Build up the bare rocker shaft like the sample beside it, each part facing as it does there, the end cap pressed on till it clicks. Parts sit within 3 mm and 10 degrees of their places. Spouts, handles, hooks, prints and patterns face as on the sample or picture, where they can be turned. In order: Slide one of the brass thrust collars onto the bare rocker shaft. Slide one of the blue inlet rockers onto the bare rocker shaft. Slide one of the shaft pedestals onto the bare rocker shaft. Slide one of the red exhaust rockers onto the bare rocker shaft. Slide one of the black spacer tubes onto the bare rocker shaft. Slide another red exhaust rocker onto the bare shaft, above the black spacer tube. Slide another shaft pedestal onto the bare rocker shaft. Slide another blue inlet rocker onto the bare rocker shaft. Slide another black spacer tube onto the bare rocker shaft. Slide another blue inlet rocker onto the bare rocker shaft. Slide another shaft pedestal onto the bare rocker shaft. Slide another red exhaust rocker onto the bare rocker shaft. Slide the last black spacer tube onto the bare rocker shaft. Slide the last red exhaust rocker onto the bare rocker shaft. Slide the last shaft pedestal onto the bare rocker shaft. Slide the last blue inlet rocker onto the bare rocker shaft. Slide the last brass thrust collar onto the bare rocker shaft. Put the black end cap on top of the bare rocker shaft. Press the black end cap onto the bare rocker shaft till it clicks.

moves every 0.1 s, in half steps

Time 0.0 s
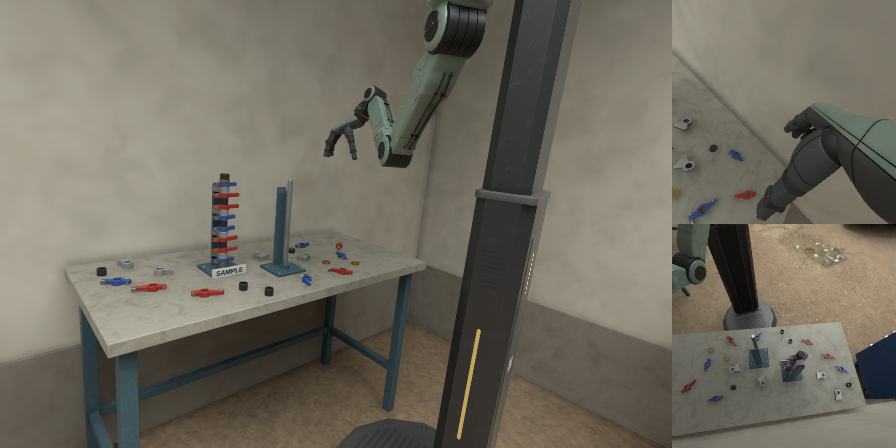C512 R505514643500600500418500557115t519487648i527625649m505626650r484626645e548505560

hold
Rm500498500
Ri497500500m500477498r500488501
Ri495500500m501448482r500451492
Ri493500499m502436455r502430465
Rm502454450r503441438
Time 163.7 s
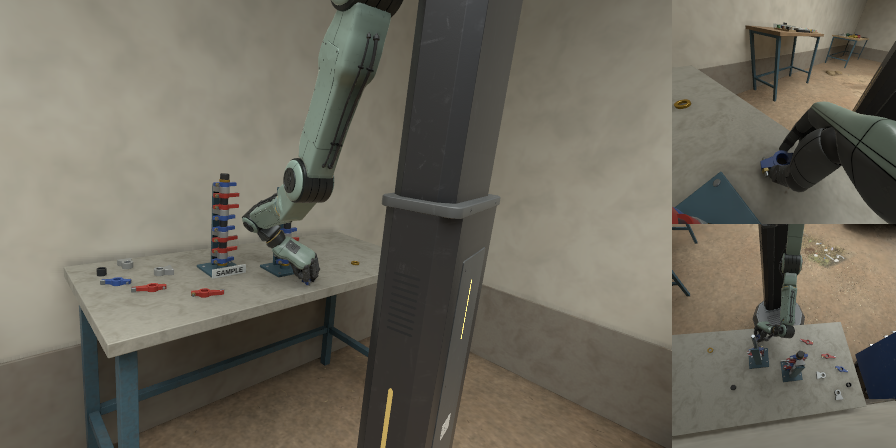C512 R485613547520588543590500457013t520533649i521577650m508553585r487549575e485526468

R500476500t501515496i502487496m500500496r500500497
R500470500t500510498i501492498m500500496r500500497
R500472500t500511498i501491498m500500496r500501497
R500478500t501512497i502488497m500500496r500501497
R500488502t501515496i502485496m500500497r500501497
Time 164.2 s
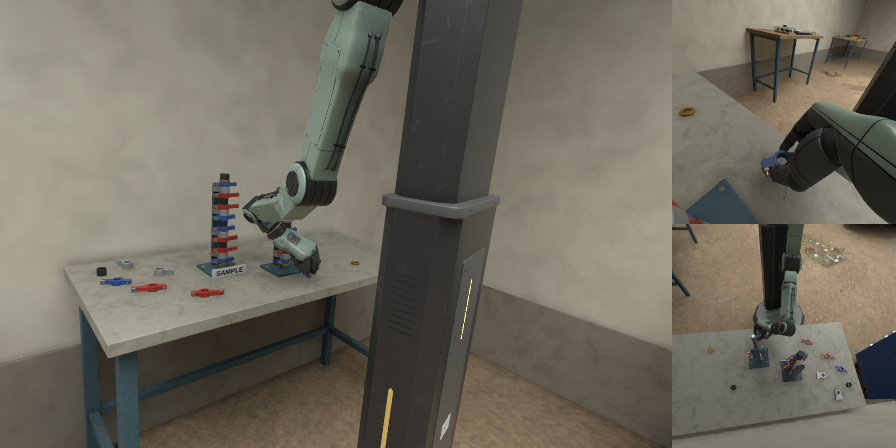C512 R485606547520588543590500457013t520533649i520578650m509553578r487549570e487527465

Rt502516496i503483496m500501497
Rt502518495i503481494r500501498
Rt502519495i503480494r500502499
R500496500
R498486500500492500500t502520494r500501499
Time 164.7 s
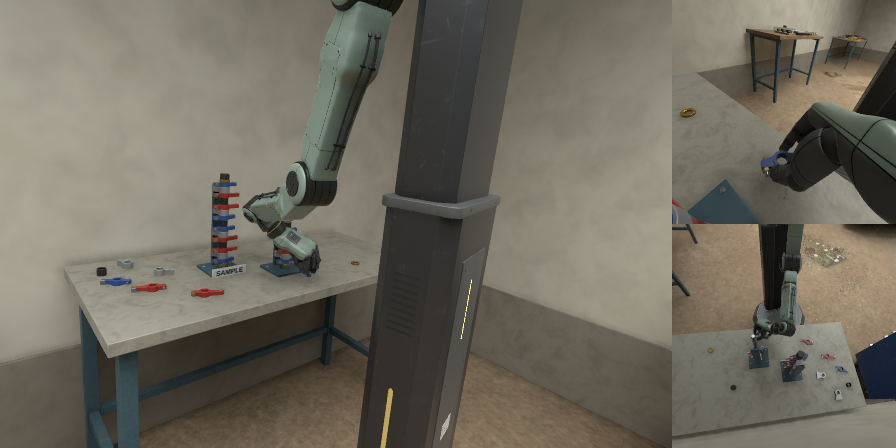C512 R485606547520588543591500458013t520533649i520577650m509554576r487552568e488527465

R496474502500482500500
R496462506500472500500
R497452508500468500500
R496448506502466500500
R495448508502464500500
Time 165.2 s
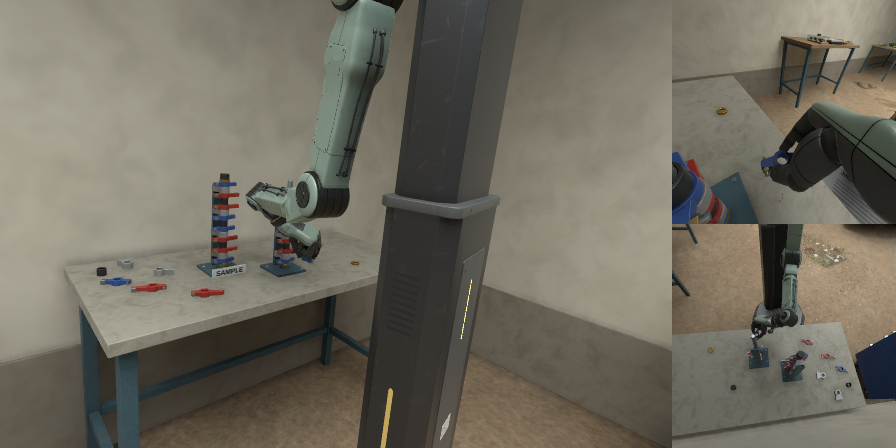C512 R484595549508589546598500482013t520533649i520577650m509554576r487552567e494531453

R495450508502464500500
R495448508502464500500
R495448508500464500500
R495448508500464500500
R495450508502464500500
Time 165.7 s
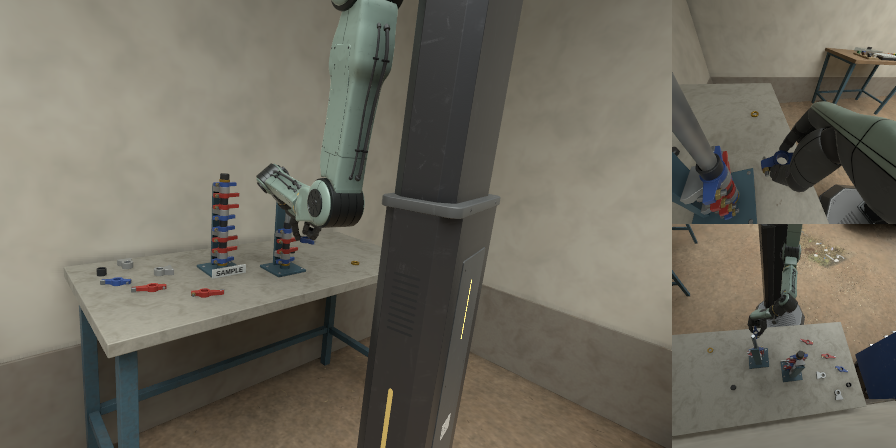C512 R481581551491589545598501517013t520533649i520577650m509554576r487552567e502533443

R495448510502464500500
R495448510502464500500
R497448510502466500500
R495448510502466500500
R495448510500464500500
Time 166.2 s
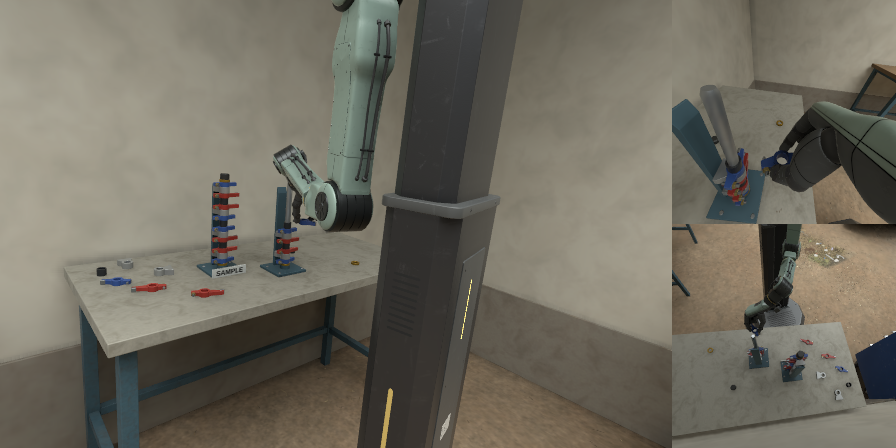C512 R479565554475588540585500553013t520534649i520577650m509554576r487552567e506533436

R495448510500464500500
R495448510502464500500
R493448511502464500500
R493448511500464500500
R493446513500464500500
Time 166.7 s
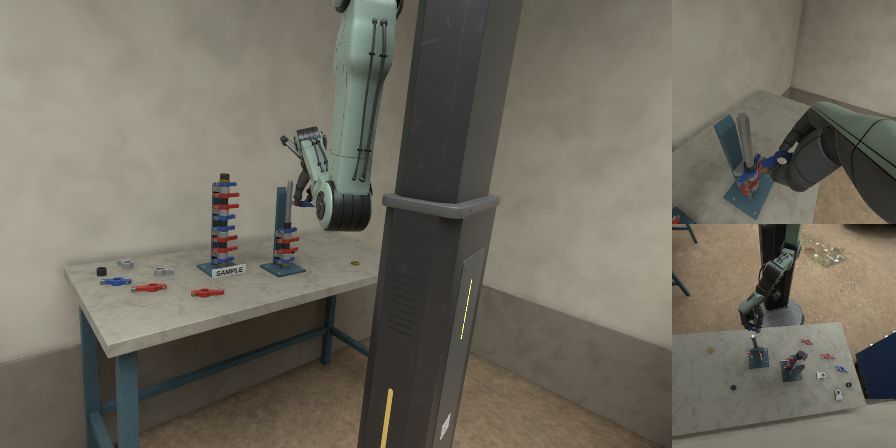C512 R477552556464588530564500576013t520534649i520577650m509554576r487552567e506533437

R495448512500464500500
R493450511500464500500
R491450513500464502500
R491452513500464502500
R491452515500464500500t503519495
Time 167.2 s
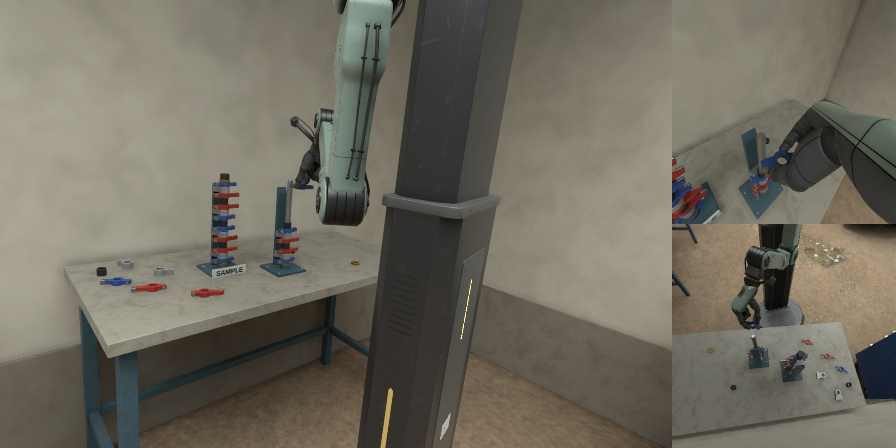C512 R474537559455588515531500595013t520534649i520577650m509554576r487552567e505533447

R489456517500464500500
R485460519500466500500
R483464521500466500500
R480468525500464500500
R478478528500466502500
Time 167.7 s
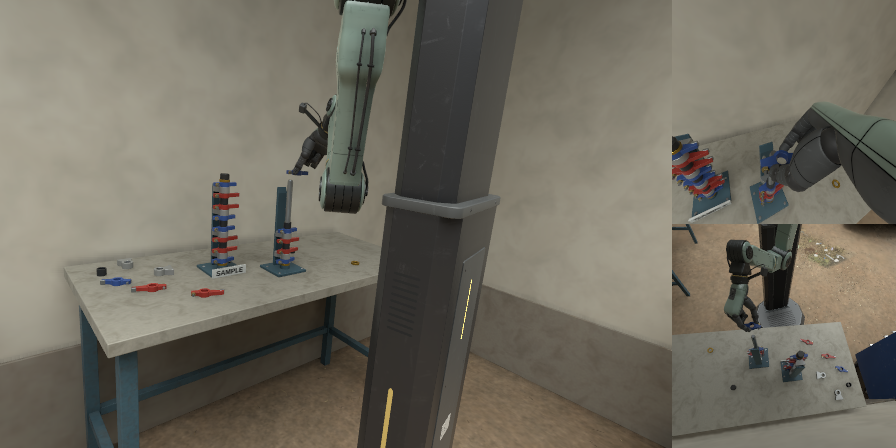C512 R469527565453588499497500600013t521533649i520577650m509554576r487552567e505529464

R476488530500470502500
R478498526500476500500
R479504522500482500500
R487512513500488500500
R494516506502494500500
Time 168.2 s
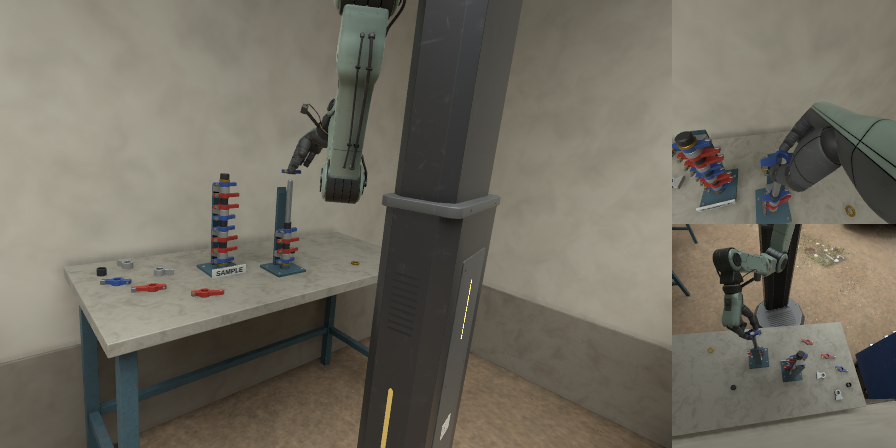C512 R464528570454588490478500598013t521533649i520577650m509554576r487552567e505525475

R498514500
R500508498
R500504500
hold
hold
hold
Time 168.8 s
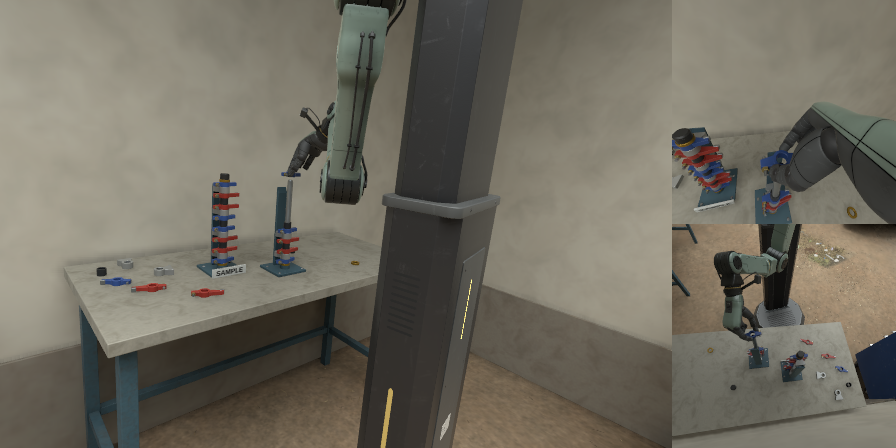C512 R464530571454588490478500598013t521533649i520577650m509554576r487552567e505525474

R500502500500496500500
R500506500500494500500
R500512500500494502500
R500518500
R502522500500498500500
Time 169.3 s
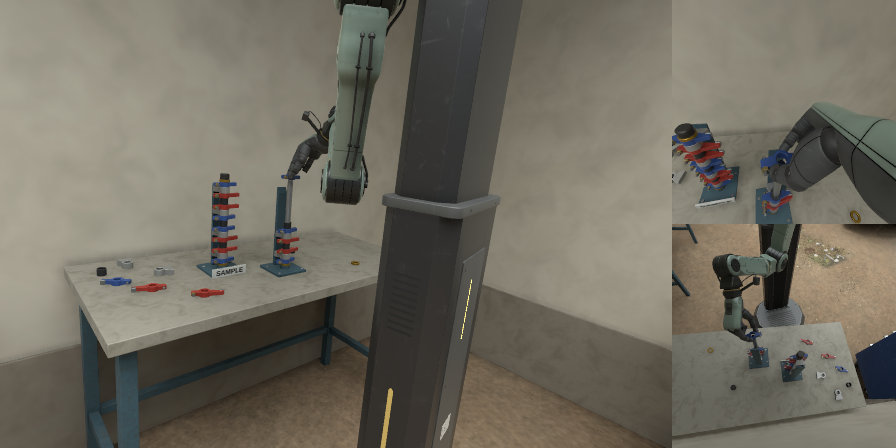C512 R464532571454588488474499597013t521533649i520577650m509554576r487552567e505526474

R500522498t500519495
R500526500
R500534500
R500554500
R500574500
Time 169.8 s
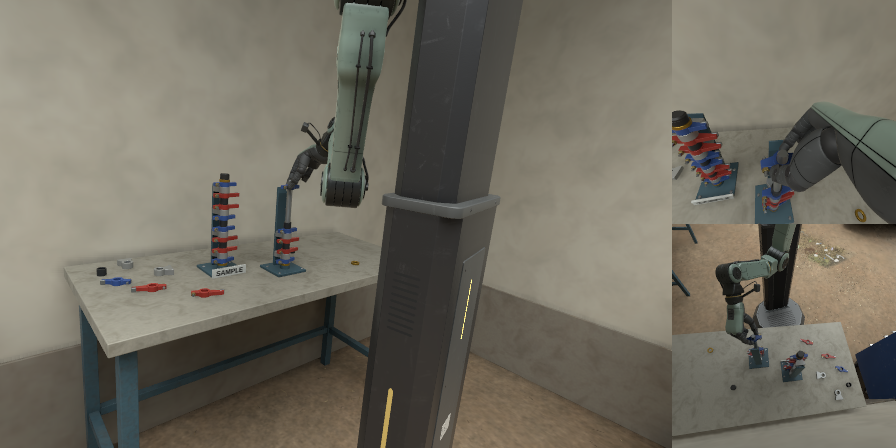C512 R464543571454588488474500596013t520533649i520577650m509554576r487552567e506527470

R500584500
R500588500
R500580500
R500568500
R500550500
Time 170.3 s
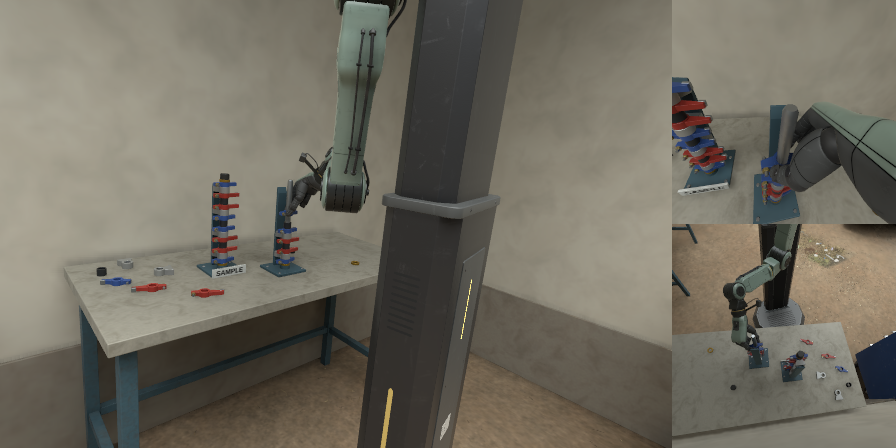C512 R464565571454588487473500596013t520533649i521577650m509554576r487552567e506529465

R500532500t502520494
R500514500
hold
hold
R500500500t501514496i502486496
Rt500504499i500496499
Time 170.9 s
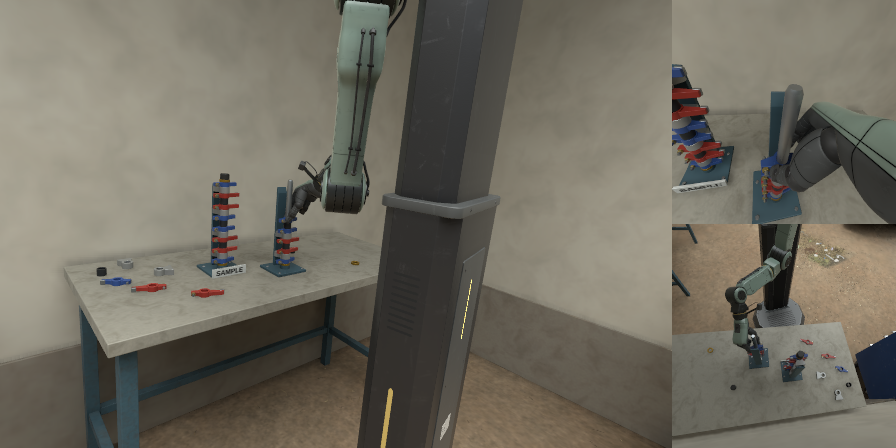C512 R464569571454588488474499596014t520533649i520577650m509554576r487552567e506529464

Rt500499500i500501500
hold
Ri500501500
Rt500499500
Rt500497500i500503500
Rt500493500i499508500m500499505r500498504
Rt499494500i499507500m500498508r500497507
Rt499497500m500498509r500498509
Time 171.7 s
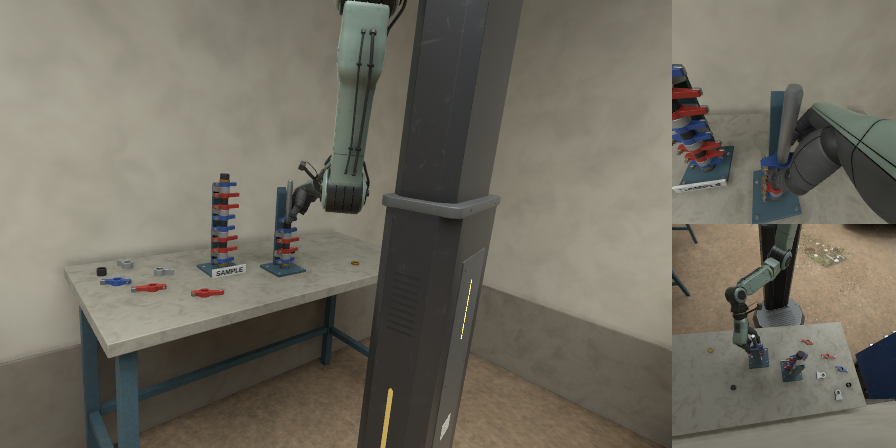C512 R464569570454588488474500596023t520526649i520583650m509552580r487550571e506529464

Rt499501500i499504500m500500503r500499507
Ri500504500m499500503r500500505
R498494502m499500503
R498476502i499505500r500500502
R504458502m500500503
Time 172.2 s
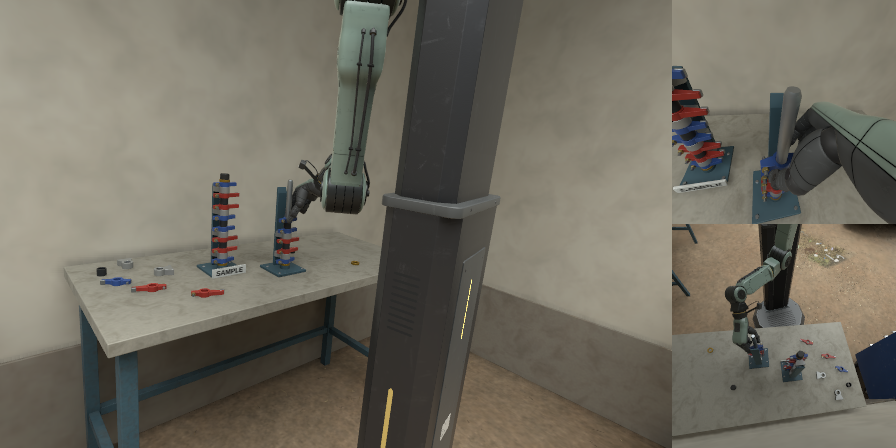C512 R465569570454588488474500597023t519526649i520585650m508551586r487549579e506529464

R517450507m500501502
R531452508t500498500i500502500m500501502
R540458501498500500500i501500500
R541464485498502500500t500498500i500499500
R535460459500506500500i500499500
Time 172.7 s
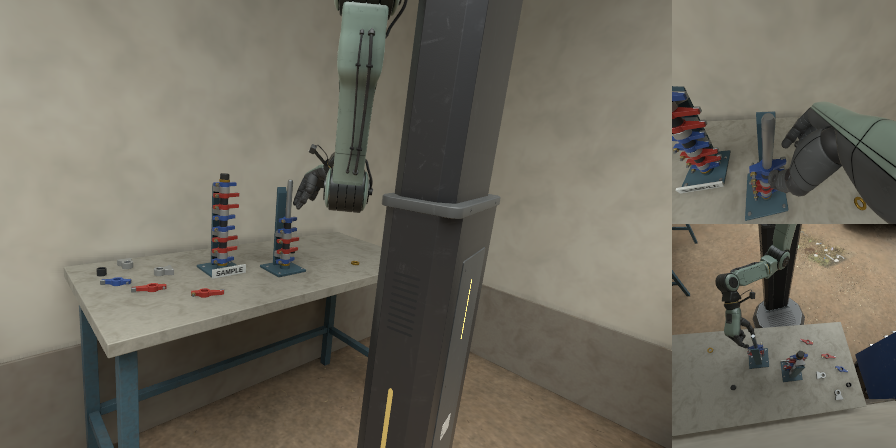C512 R472556571454588488474500597027t519525649i520589650m508552589r487549580e508529465

R525454434500510500500
R517454425498510502500
R507460427498508502500
R487478433498506502500
R465496434498506502500
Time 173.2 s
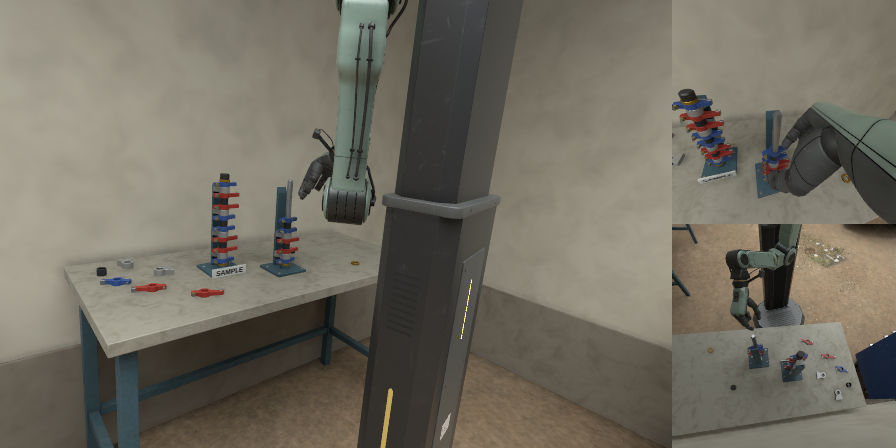C512 R476544552452588493484499599027t519524649i520589650m508552589r487549580e508532449

R441512434498506502500
R425524437498506504500
R418534444498504504500
R416540452498502504500
R415544458500502504500
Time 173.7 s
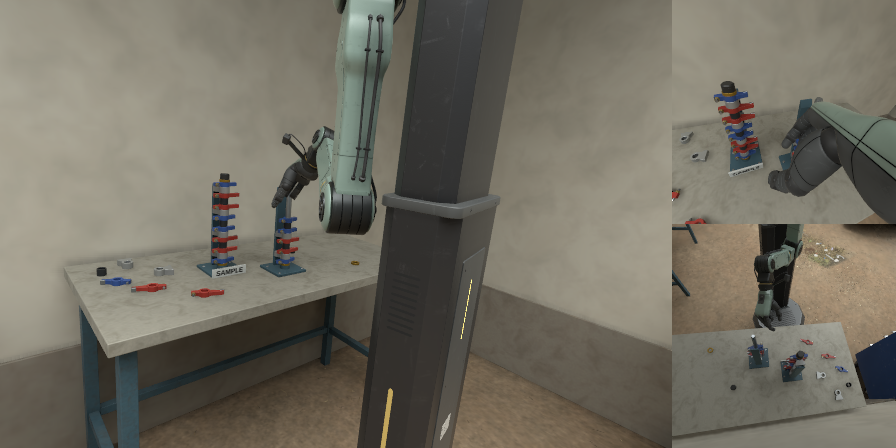C512 R455551536450586494488500599027t519524649i520589650m508552589r487549580e508533430

R415546460500502506500
R413546460
R413546462500502504500
R413546466498502504500
R414548468498502504500
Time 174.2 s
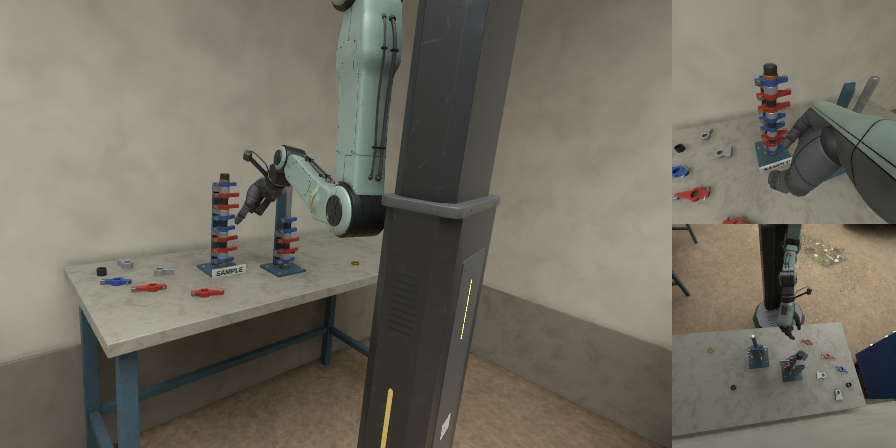C512 R431564525447585495490500600027t519524649i520589650m508552589r487549580e512533426

R412550472500502504500
R410550476500500504500
R409550482
R409552488
R410552498500498500500
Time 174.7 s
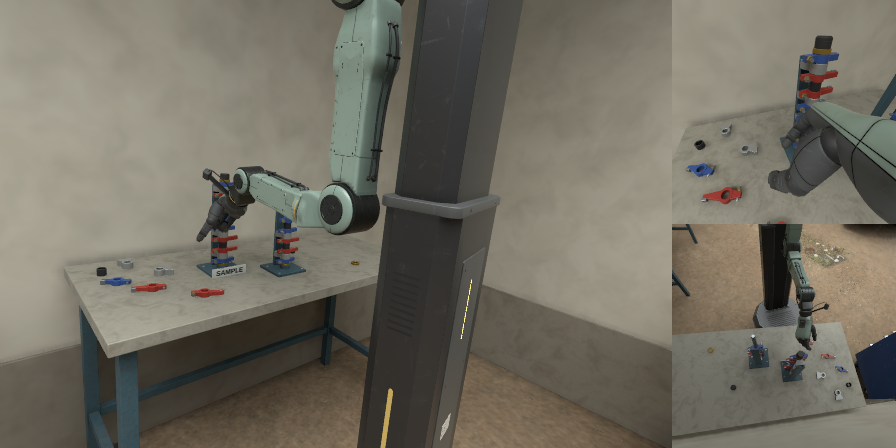C512 R406578519445584495491500600027t519524649i520589650m508552589r487549580e507533434

R411552512500496498500
R414552528500496496500
R421552542502494494500
R431548551501494492500
R442544556501494492500
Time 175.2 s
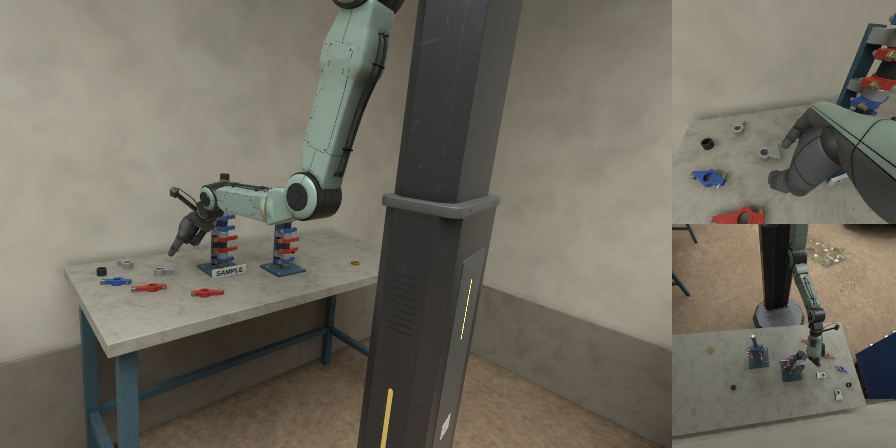C512 R384593527450586492485500599027t519524649i520589650m508552589r487549580e487530450

R456540551501494492500
R467538542502496494500
R480532529
R489526519
R497518510
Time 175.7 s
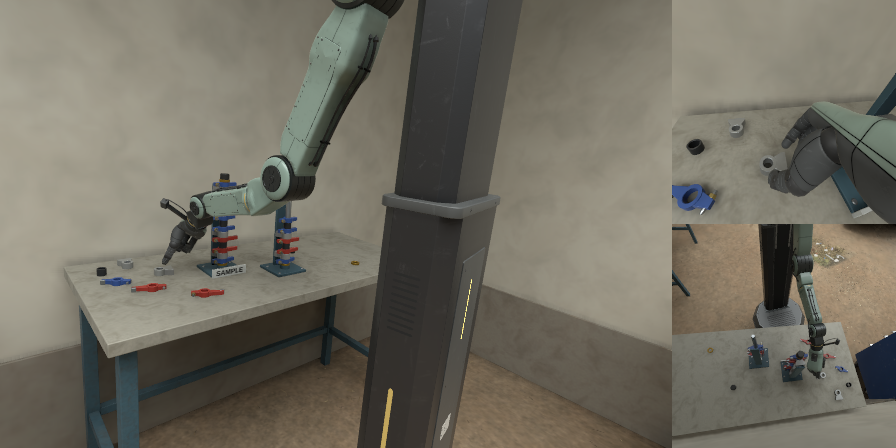C512 R376602536453588491482500598027t519524649i520589650m508552589r487549580e474524461

R500510506
hold
hold
hold
R500500500
R498502500
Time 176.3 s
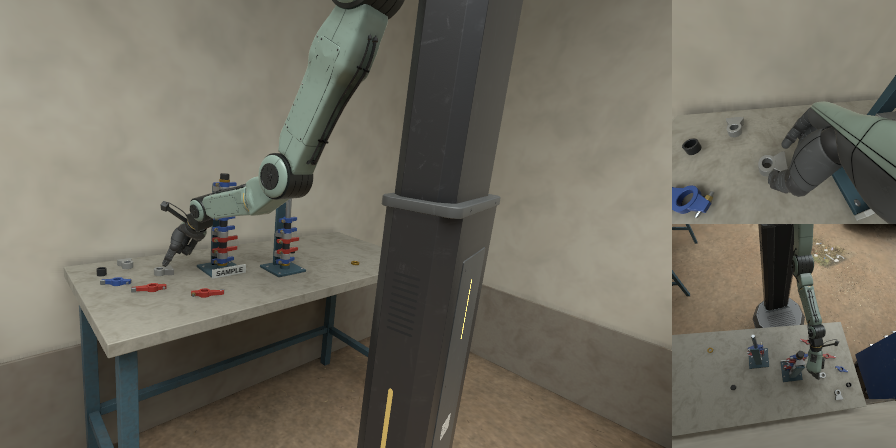C512 R375604537453588492482500598027t519524649i520589650m508552589r487549580e473524462

R486510499500498500500
R472520496500496500500
R470528496
R476532498500498500500
R488528499
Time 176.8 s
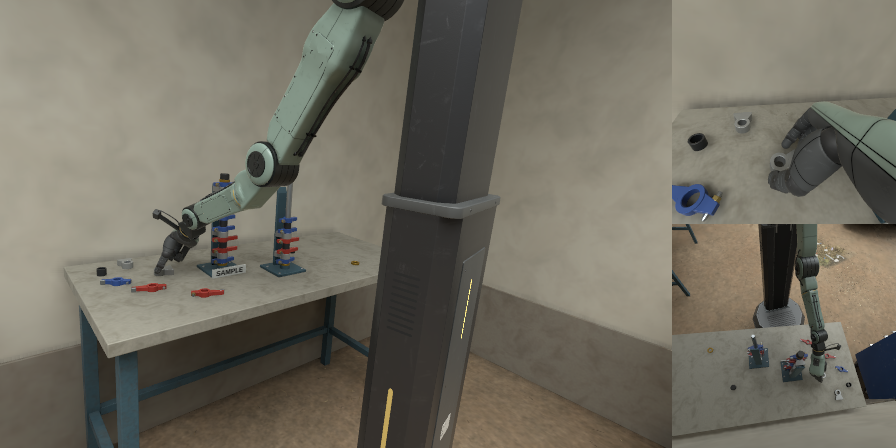C512 R369611536454588490480500598027t519524649i520589650m508552589r487549580e464518468

R498520500
R502512500
R500502500
hold
Rt500502500i500498500
Rt500505500i500495500
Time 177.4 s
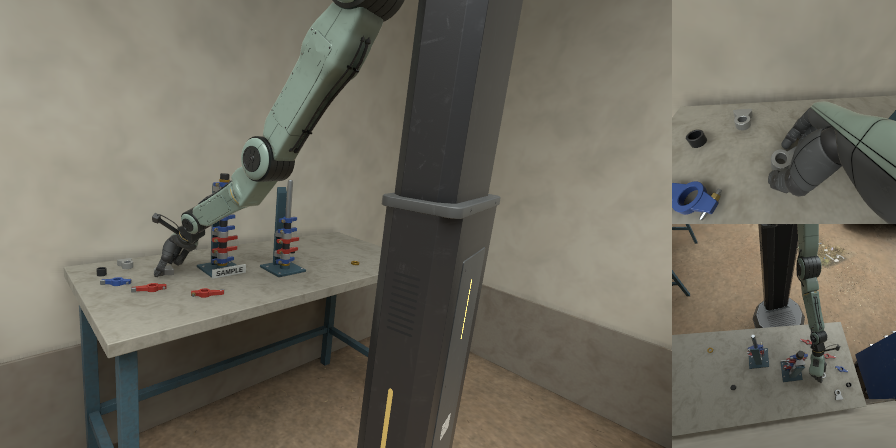C512 R369613536454588491480500598026t519525649i520588650m508552589r487549580e461516470

Rt500505500i500495500
Rt500505500i500495500
Rt500504500i500494500
Rt500504500i500494500
Rt500504500i501494500
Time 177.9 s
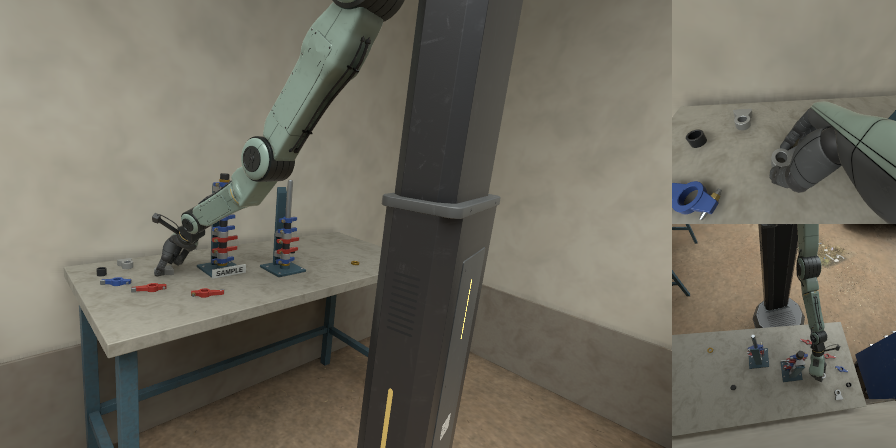C512 R369613536454588491480500598016t520531649i520581650m508552589r487549580e461516470

Rt500504499i501495499
Rt501515496i502486496m500500497r500500497
Rt502525492i503476492m500500496r500500496
Rt503528491i504474491
R500494500t503528491i505472490m500500496r500500497
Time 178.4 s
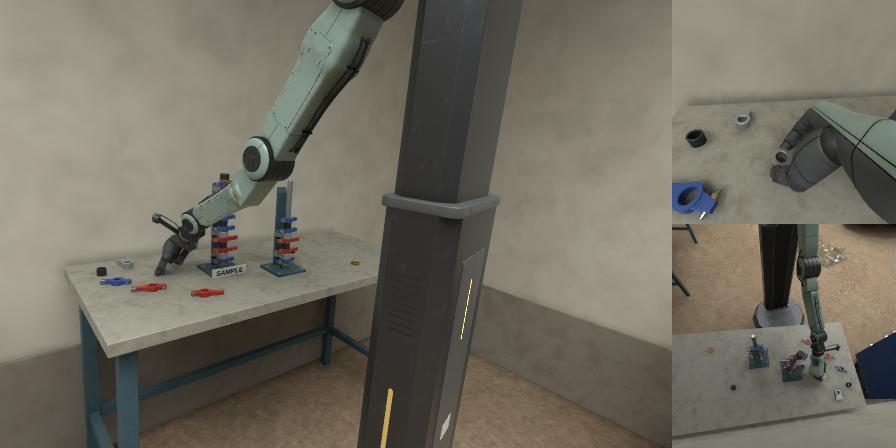C512 R369613536454588491480500598013t520533648i520579650m508552586r487549576e461516470

R500486500m500500496r500500497
R500478500m500500496r500500497
R500470500m500500496r500500497
R500470500m500500496r500501497
R500478498
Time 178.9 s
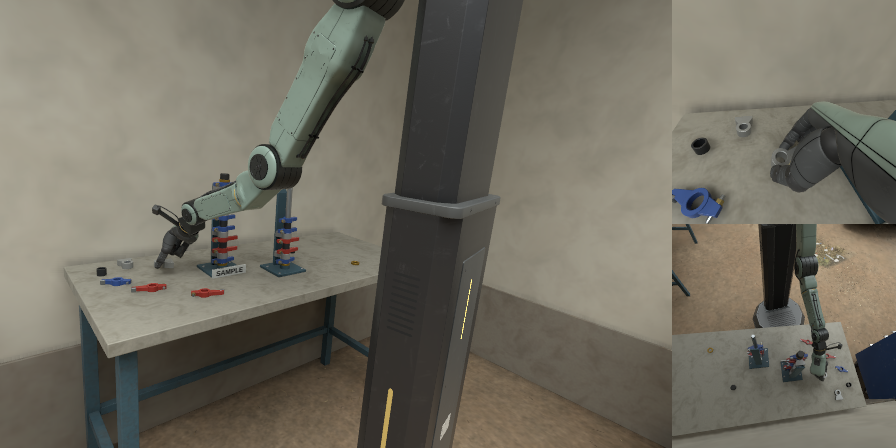C512 R369606536454588491480500598013t520533648i521579650m508553579r487549571e466519466

R500488498m500501497r500501497
hold
hold
Rm500501499r499502499
R502498500
R517500491500494500500
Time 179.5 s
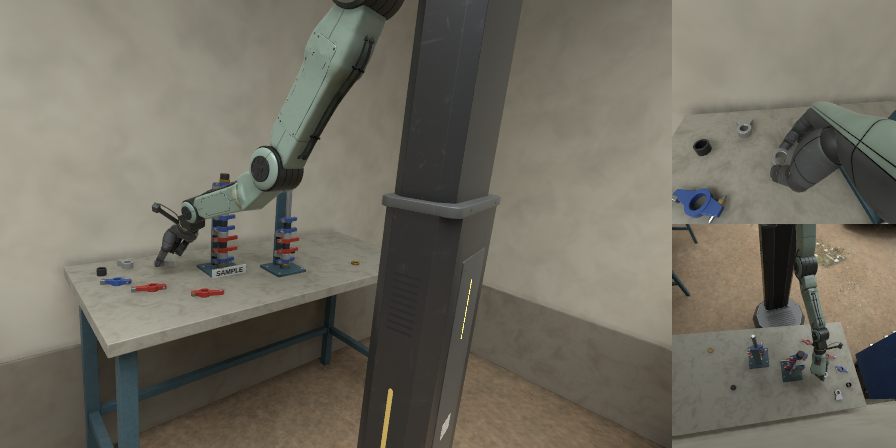C512 R369606536454588490480500598014t520533648i521579650m508554576r486552568e467520465

R538500477500486500500
R560500466500482500500
R571498461500478500500
R577500460500474500500
R580500464500472500500
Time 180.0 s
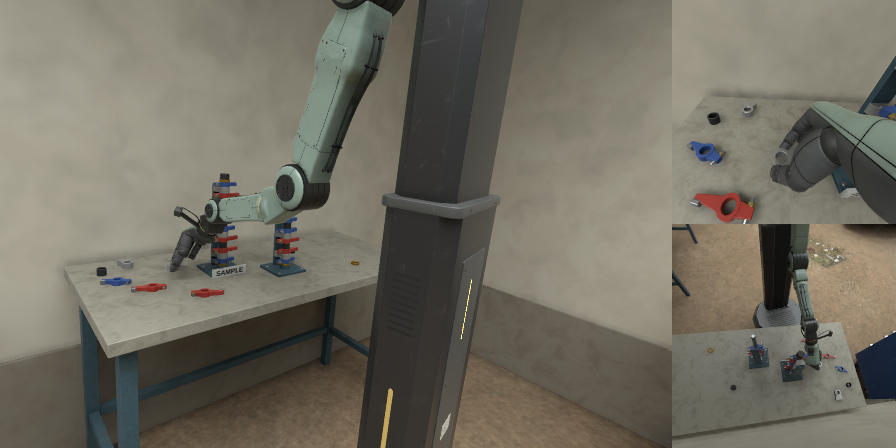C512 R386606527457588483462500593014t520533648i521579650m508554576r486552568e485529455

R582502468500472500500
R584502474498472500500
R589500482498470500500
R594500497500468500500
R595500513500468500500
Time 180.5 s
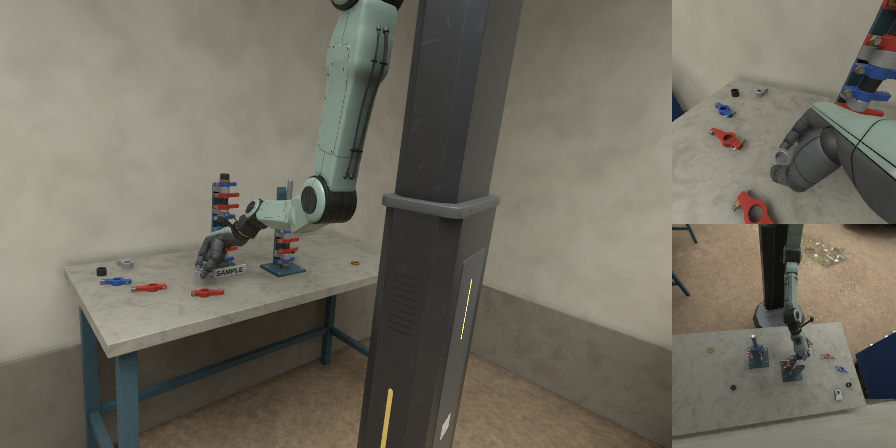C512 R410606520463589472438499579014t520533648i521579650m508554576r486552568e499532447

R588504526498472500500
R577508537498476500500
R556518532498480498500
R538528521498488498500
R519530511500494498500
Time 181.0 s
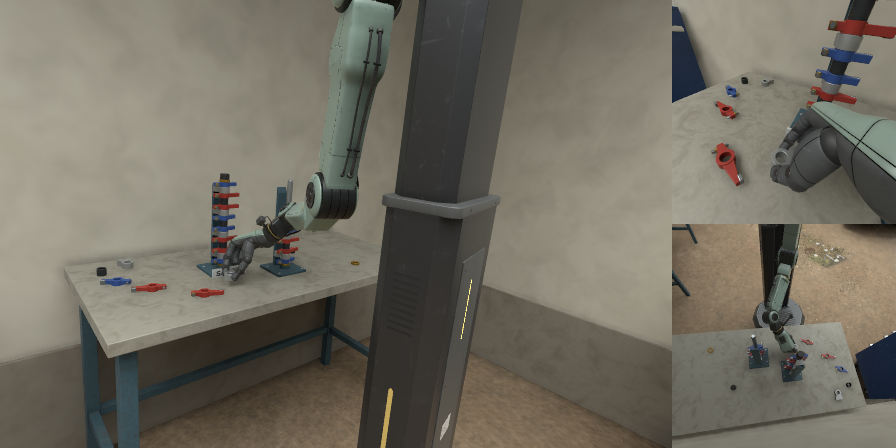C512 R428609526469588464424499565014t520533648i521579650m508554576r486552568e499531455

R506528504t504528491
R502518500
R500506502
hold
hold
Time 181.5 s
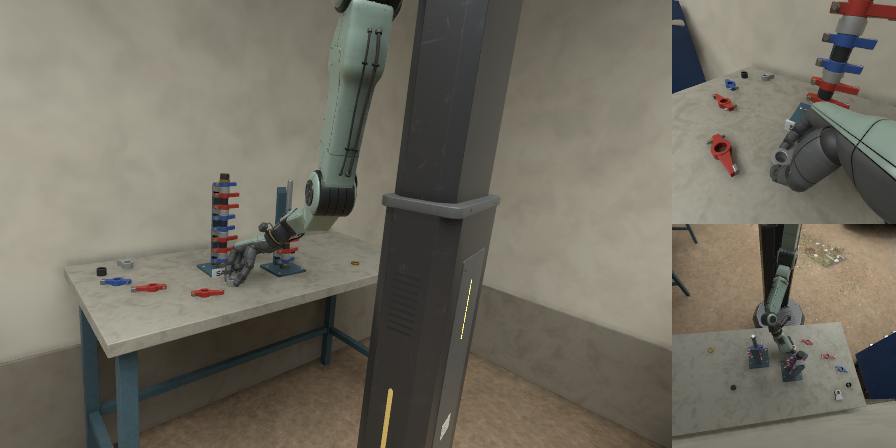C512 R429613527470588464423500564014t520533649i521579650m508554576r486552568e499530458

Rt503524493i503476493
Rt501510498i501490498
Rt500499500i501500500
Ri501500500
Ri500501500
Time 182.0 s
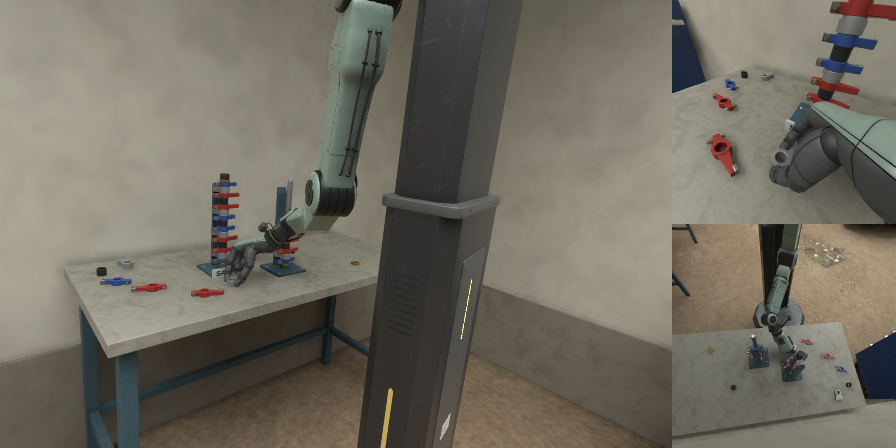C512 R429613527470588464423500564017t520531649i521581651m508554576r486552568e499531457

Rt500500499
Rt500498500i499502500
Rt500494500i499506499m500499503r500499502
Ri499506499m500498508r500498506
Rt499496500i499504500m500498509r500499506
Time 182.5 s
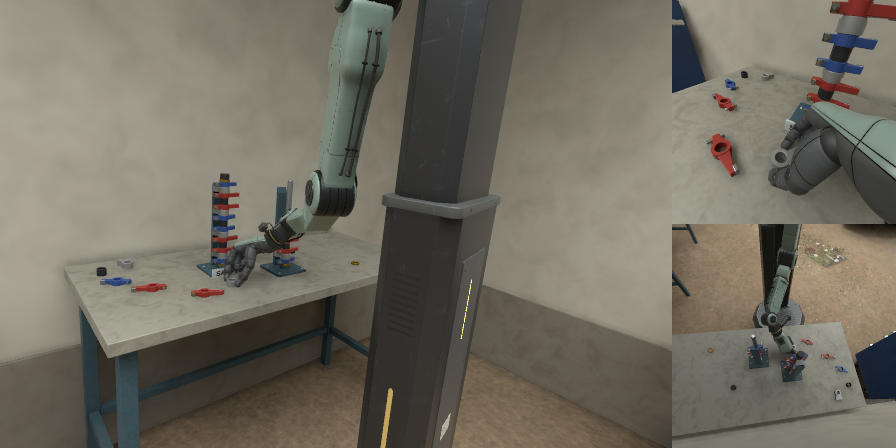C512 R429613527470588464423500564024t520526649i520586650m508553579r486551570e499531457

Rt499499500m500499508r501499507
R500486500500502500500m500500503r501499506
R502470500500506500500m500500503r500498505
R502466498500514500500t500499500i500500499m500500503
R502472496500522500500
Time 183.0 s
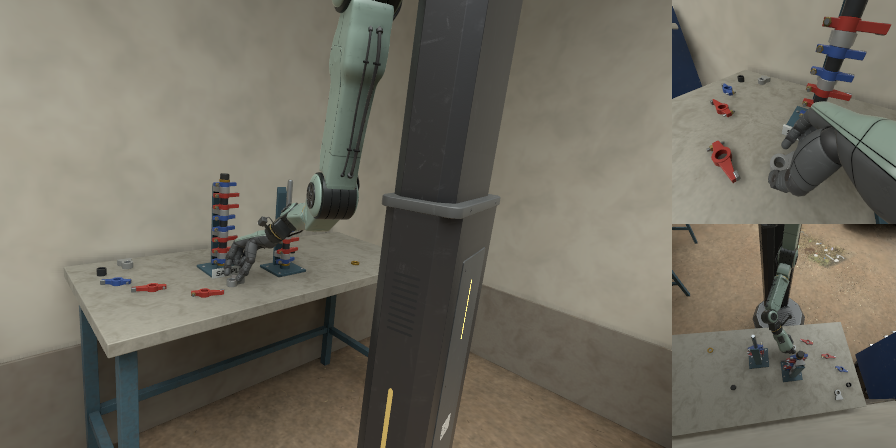C512 R430608527468588466427500568025t519525649i519588650m508552588r486548579e500532453

R502478496500528500500m500501502
R502484494500534500500
R499488492500536500500
R499492492500536502500
R499494492500536502500
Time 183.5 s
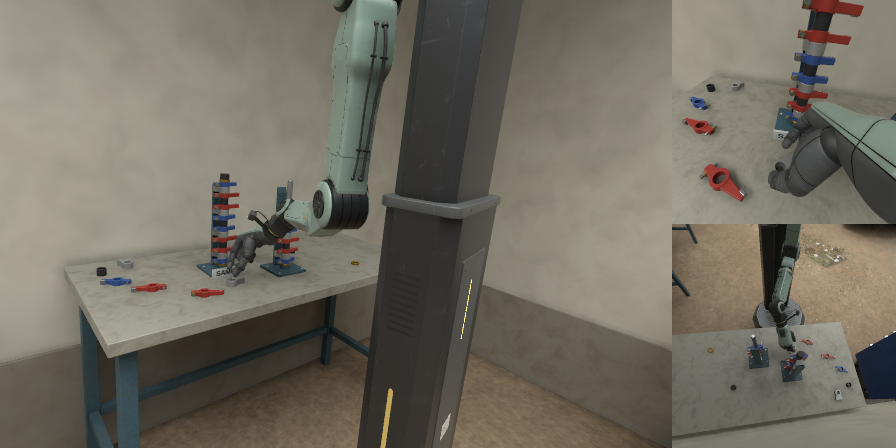C512 R429604526459588477452500588027t519525649i519588649m508553590r486548579e505533439

R501496492500538500500
R501498492500536500500
R499498492500534500500
R498496494500532500500
R499498492500530500500
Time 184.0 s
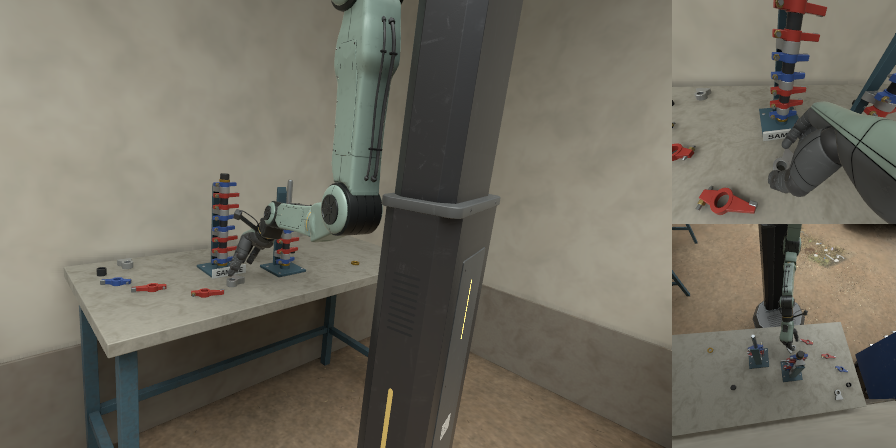C512 R429603524454588492483500599027t519524649i519588649m508553590r486548579e510533430

R500498494500530500500
R500498494500530500500
R498496494500530500500
R498496494500532500500
R498498494500532500500
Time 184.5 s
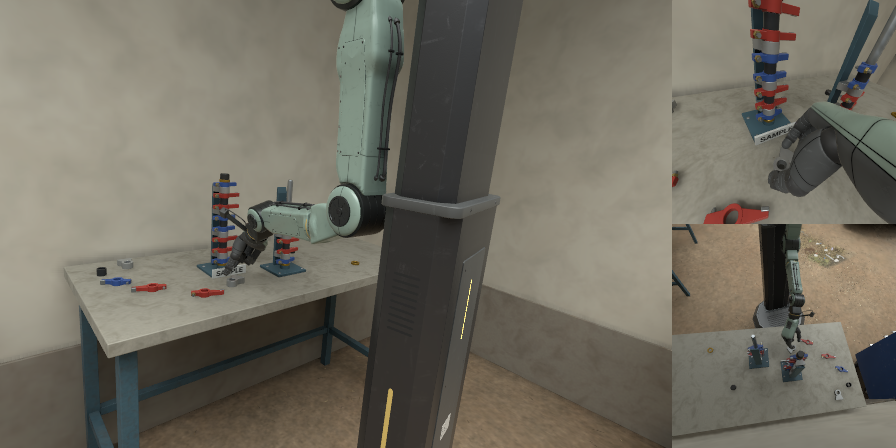C512 R429602523453588506513500599027t519524649i519588649m508553590r486548579e513533428

R499498492500534500500
R499496492498536500500
R498496494500538500500
R496496494500538500500
R495496492500536500500
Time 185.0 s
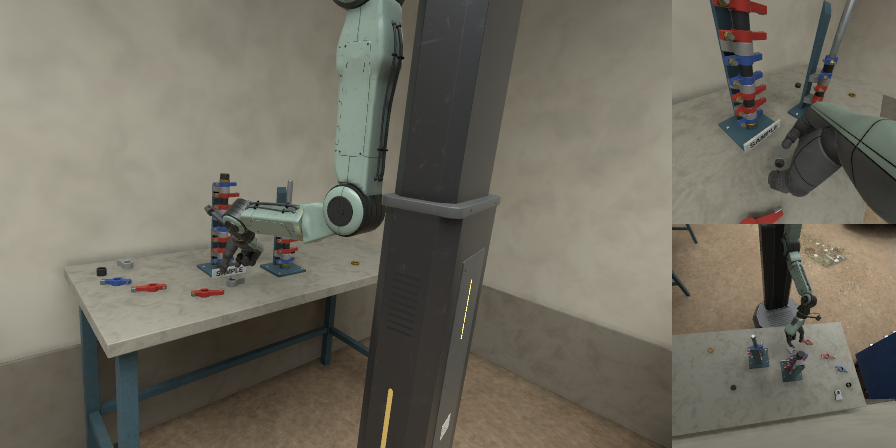C512 R429601522457588520542500591027t519524649i519588649m508553590r486548579e510533432

R495498492498536500500
R497498492498538500500
R496496494498538500500
R496498494498536498500
R496498494498536498500
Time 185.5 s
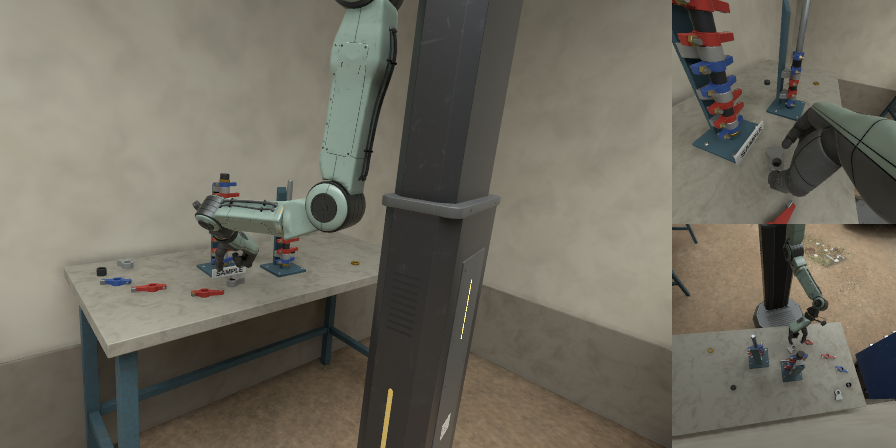C512 R428600521468588535574500567027t519524649i519588649m508553590r486548579e501533438

R496498494500538500500
R496498494500538500500
R496498494498536500500
R498500494498536500500
R498502494498536498500
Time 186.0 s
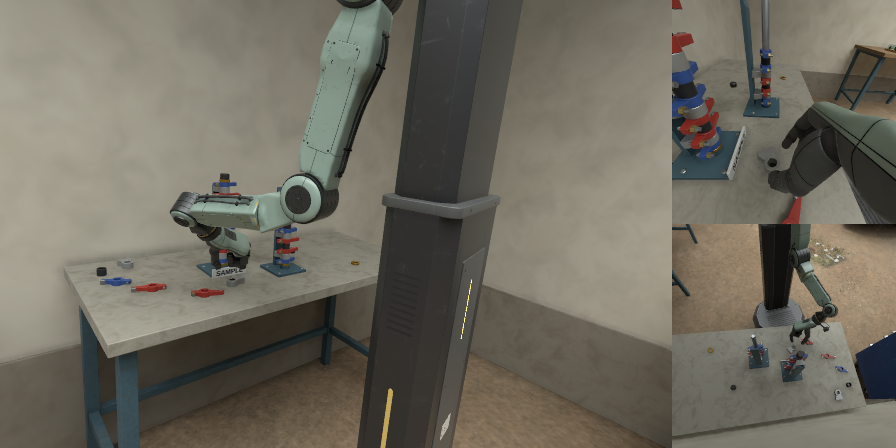C512 R428599520480588544591500540027t519524649i519588649m508553590r486548579e487531444

R496502496498534498500
R498504498498532500500
R500510498498526500500
R502512500498518500500
R504516502498510500500
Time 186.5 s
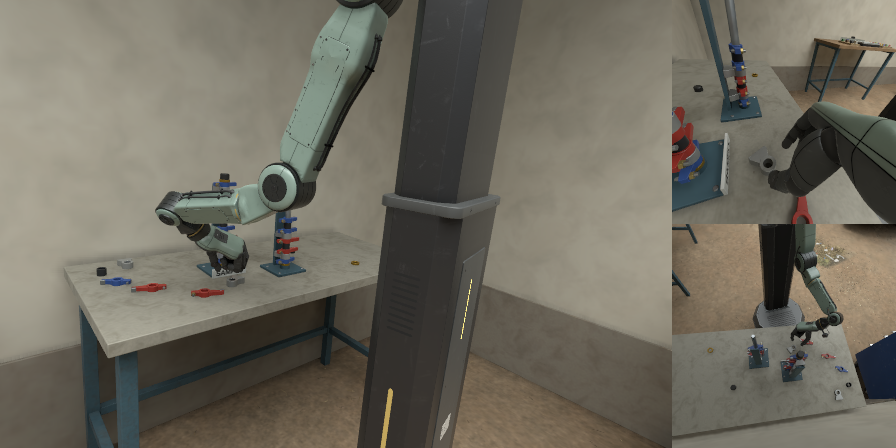C512 R428601519495588547599500511027t519524649i519588649m508553590r486548579e475527449

R506518502500504500500
R504516502500502500500
R502510502
hold
hold
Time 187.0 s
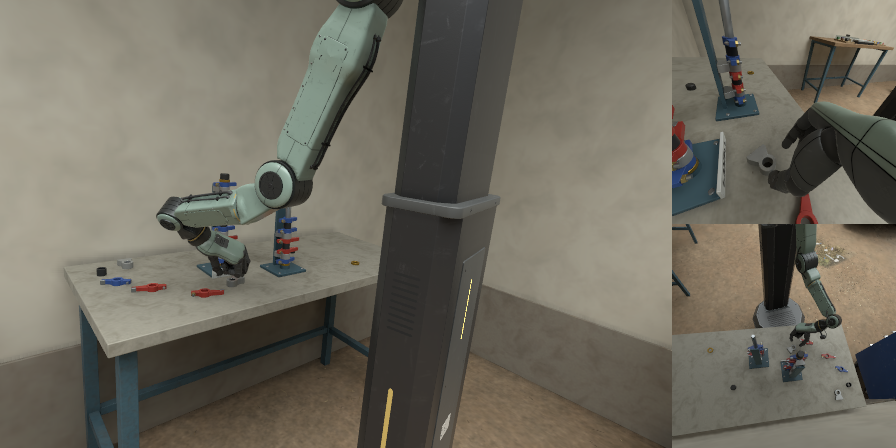C512 R429605519496588547600500509027t519524649i519588649m508553590r486548579e474527450

R499510514
R498522528
R498528530
R498530524
R499528512
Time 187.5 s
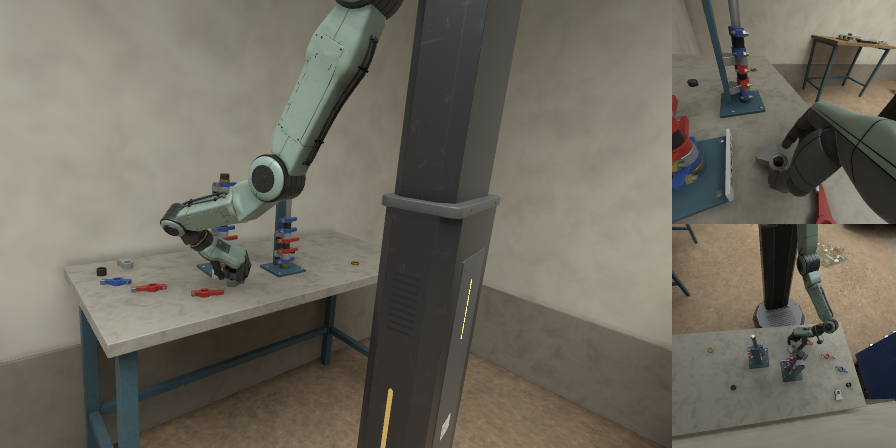C512 R429611525496588547600500509027t519524649i519588649m508553590r486548579e468524455

R498520502
R500510498
hold
hold
Rt500504500i500498500
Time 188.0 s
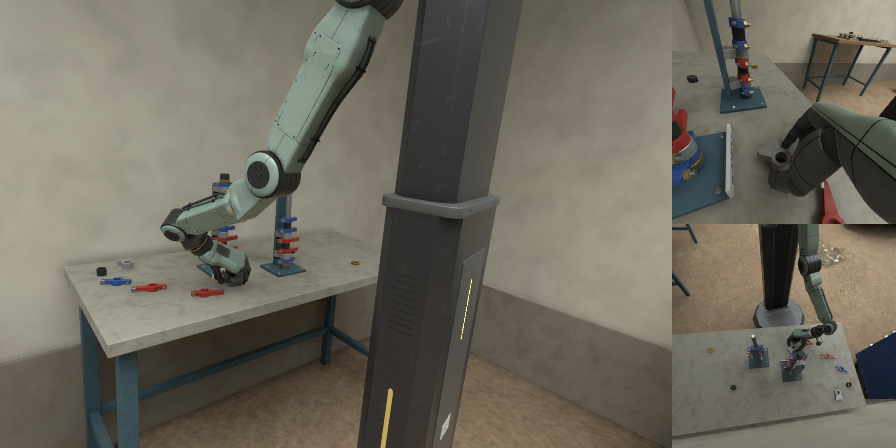C512 R429613525496588547600500509027t519525649i519588649m508553590r486548579e466523456

Rt500505500i500497501
Rt500505500
Rt500504500i500496500
Rt500504500i501494500
Rt500504500i501494500
